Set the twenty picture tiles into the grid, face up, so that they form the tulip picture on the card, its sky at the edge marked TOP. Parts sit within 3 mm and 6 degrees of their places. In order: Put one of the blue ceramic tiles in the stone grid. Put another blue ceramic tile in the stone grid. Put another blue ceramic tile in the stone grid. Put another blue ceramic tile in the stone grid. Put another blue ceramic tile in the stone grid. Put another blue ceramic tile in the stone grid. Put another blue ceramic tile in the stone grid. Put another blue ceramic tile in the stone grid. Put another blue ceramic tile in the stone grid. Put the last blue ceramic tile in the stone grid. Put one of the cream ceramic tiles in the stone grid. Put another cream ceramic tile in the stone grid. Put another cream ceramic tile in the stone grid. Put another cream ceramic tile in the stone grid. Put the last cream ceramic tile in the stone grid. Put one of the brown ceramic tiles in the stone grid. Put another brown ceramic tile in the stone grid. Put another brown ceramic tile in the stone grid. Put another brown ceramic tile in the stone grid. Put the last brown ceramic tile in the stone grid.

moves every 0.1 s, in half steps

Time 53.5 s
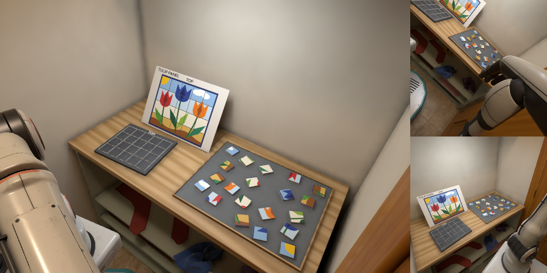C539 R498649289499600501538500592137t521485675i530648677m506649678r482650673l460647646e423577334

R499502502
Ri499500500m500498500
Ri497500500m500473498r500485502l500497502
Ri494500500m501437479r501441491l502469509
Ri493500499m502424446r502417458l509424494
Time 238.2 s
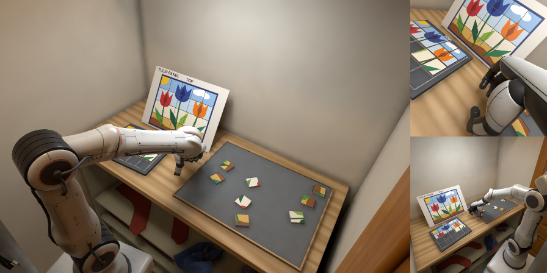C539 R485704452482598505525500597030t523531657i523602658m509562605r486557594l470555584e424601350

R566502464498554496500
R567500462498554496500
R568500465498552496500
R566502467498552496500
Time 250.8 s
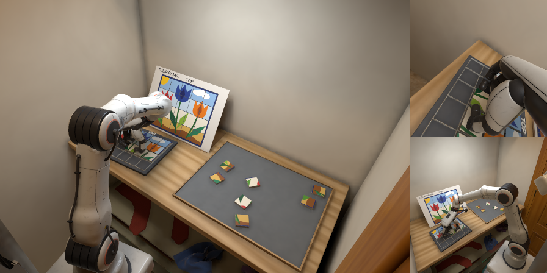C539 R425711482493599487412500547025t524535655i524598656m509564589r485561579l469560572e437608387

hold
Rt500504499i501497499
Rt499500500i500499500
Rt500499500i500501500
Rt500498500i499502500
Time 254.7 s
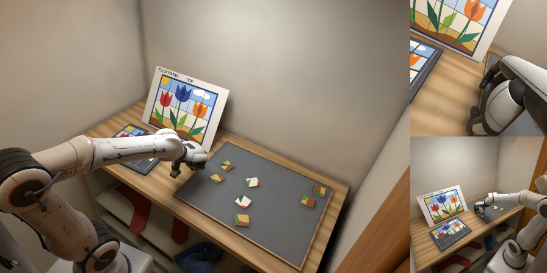C539 R489704446489599510569500573030t523531657i523602658m509562605r486557594l469555585e415603339

R561502467497548497500
R561502467497550497500
R562502466497552497500
R565502465495550496500
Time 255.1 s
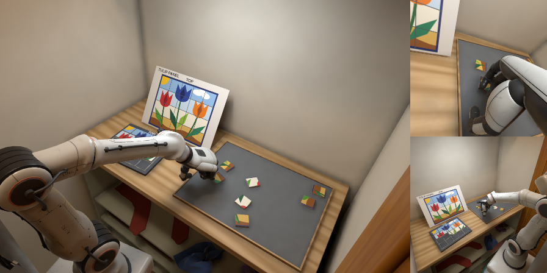C539 R503704439493599513591501541030t523531657i523602658m509562605r486557594l469555585e415603340

R566502464495552496500
R566500464497554497500
R566500464497554497500
R566502464495556496500
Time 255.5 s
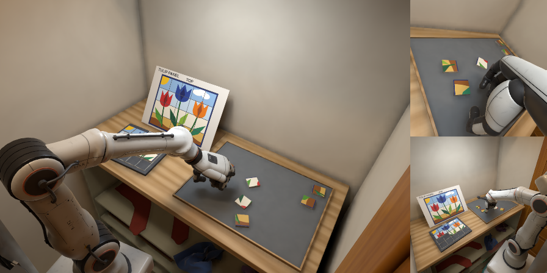C539 R518704431498599514600502502030t523531657i523602658m509562605r486557594l469555585e420602345

R566502464495556496500
R566502464497554497500
R566502464496554499500
R568504465496556499500
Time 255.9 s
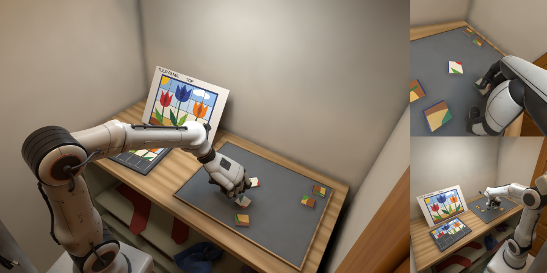C539 R532704423504599513592501461030t523531657i523602658m509562605r486557594l469555585e428601354

R562504469497552497500
R557506469497548497500
R546510476497538500500
R535516482497528500500
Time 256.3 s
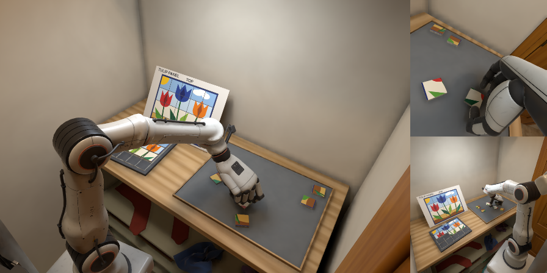C539 R544706417507599510574501433030t523531657i523602658m509562605r486557594l469555585e439602364

R522516489498516499500
R511514496498508499500
R504508498498504499500
hold
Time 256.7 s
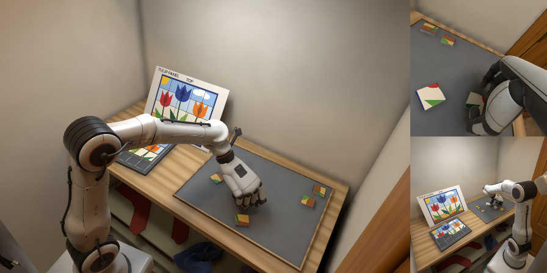C539 R546708415508599509570501429030t523531657i523602658m509562605r486557594l470555585e443603367

hold
hold
R502514501500498500500
R503524503
R504526501500498500500
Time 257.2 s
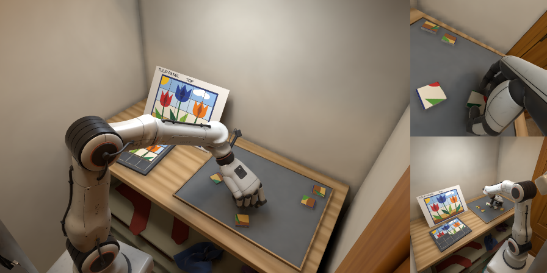C539 R547710416508599509571500429030t523531657i523602658m509562605r486557594l469555585e444604368

R502520501
R500516500
R498510499
R498506499
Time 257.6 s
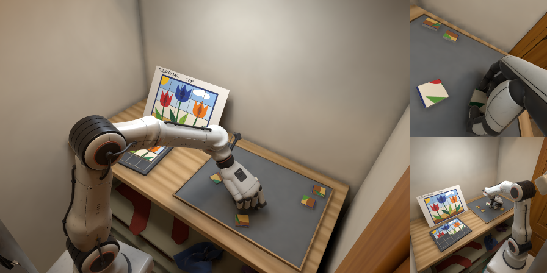C539 R547714416508599509571500430030t523531657i523602658m509562605r486557594l470555585e445604369

hold
R500502500
hold
Rt500503498i500497498
Rt500505498i500495498
hold
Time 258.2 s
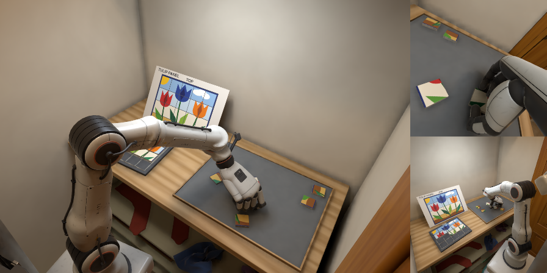C539 R547714416508599509571500430025t523534655i523599657m509562605r486557594l469555585e445604369

Ri501496499
Rt500498500i501495500
Rt500497501i500499500
Rt500501500i500498499m500500498r500500498l501500498
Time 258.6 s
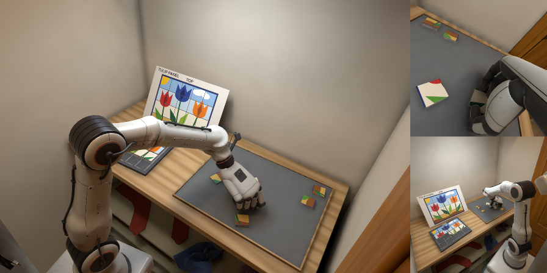C539 R547714416508599509571500430025t523533656i524596657m509562605r486557594l470555584e445604369

Ri500498498m500499495r500500496l501501496
R500500500t501506498i501495499r500500496
R500494500i501494499m500500495r500500496l501501496
R497484500500498500500m500500495r500500496l500501497
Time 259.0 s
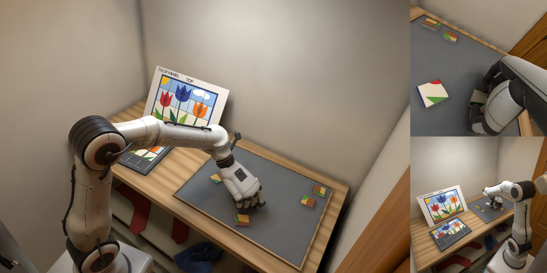C539 R547713416508599509571500430024t524533656i524595657m509562599r486557589l470557579e445604369

R489476504500492500500t500507498i501493498r500501496l500501497
R480470509500486500500t500507497m500500496r500501496l500501497
R466472519500476500500m500500496r500501496l500501497
R453474526500466500500
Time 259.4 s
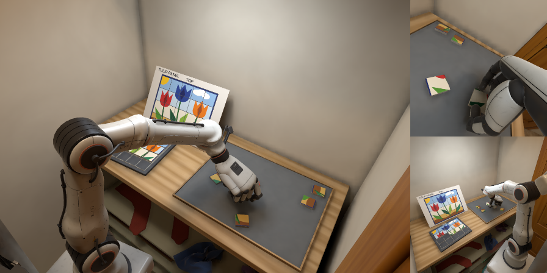C539 R541706419507599510581500441024t524533655i524596657m509562593r486558583l469558575e439602364

R440484531500456500500i501492497m500501497r500501497l500501497
R431492536500448500500
R428498539500446500500t500507498m500502498r500502497l500501498
R428500539502446501500
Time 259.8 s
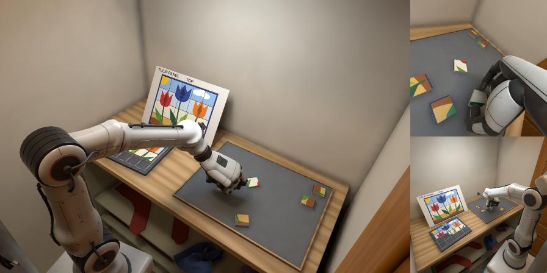C539 R526704427504599511597499476025t523533655i524595657m509563590r486560580l469559573e428601354

R426502540502446501500
R427500538502446501500m500500499r499502499
R427500541502444501500
R430502541503446503500
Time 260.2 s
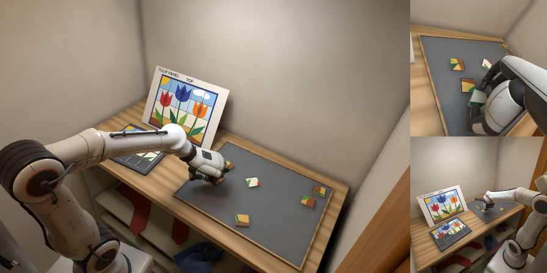C539 R509704436499599511598499518025t523533655i524595657m509564589r486561579l469560572e420602344

R428502539503446503500
R428502539502446501500
R427500541500446503500
R427502541502446504500
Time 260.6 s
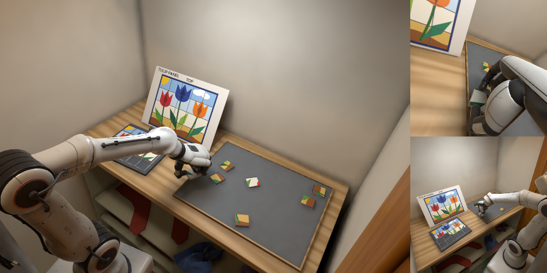C539 R493704445495599509583500556025t523533655i524595657m509564589r485561579l469560572e417603338

R427500544502444504500
R429500542503446503500
R427500541503446503500
R426502542502446504500
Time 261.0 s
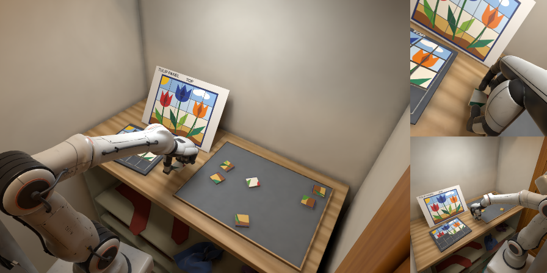C539 R477704453492600505553500585025t523533655i524595657m509564589r485561579l469560572e417603337

R427500544503446505500
R426502542503446505500
R426500542502446504500
R427500544502446504500
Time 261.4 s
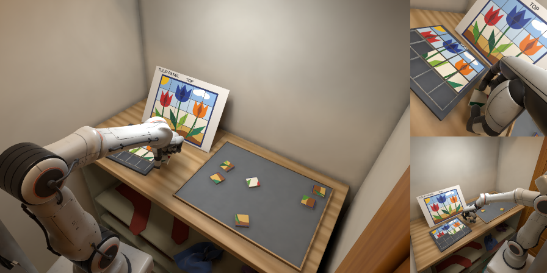C539 R461704462490600501515501599025t523533655i524595657m509564589r485561579l469560572e422602342

R427500544501446506500
R426502542501446506500
R424502541502446504500
R427502541502446504500
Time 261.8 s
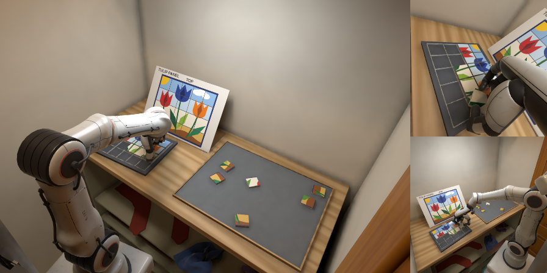C539 R444704471490599496473501596025t523533655i524595657m509564589r485561579l469560572e428601353

R427502541501446506500
R426502542501446506500
R425502544502446504500
R426502542502446504500
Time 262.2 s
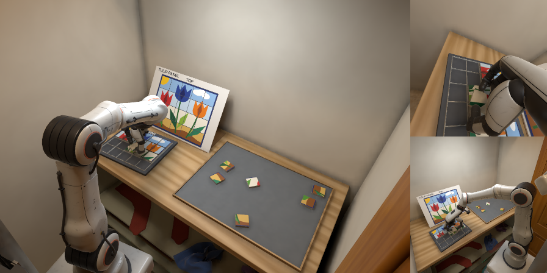C539 R428704480492599492436501577025t523533655i524595657m509564589r485561579l469560572e432602368

R430502541500450503500
R437502536500456503500
R449508528499464504500
R462516521499472504500t500507499i501492496
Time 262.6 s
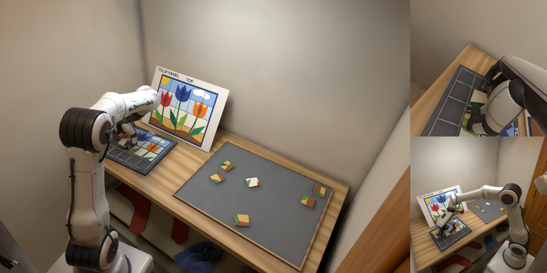C539 R417705486495599490417501556025t523533655i524595657m509564589r485561579l469560572e433606383

R477516512500484503500
R488512505500492503500
R497508503
hold
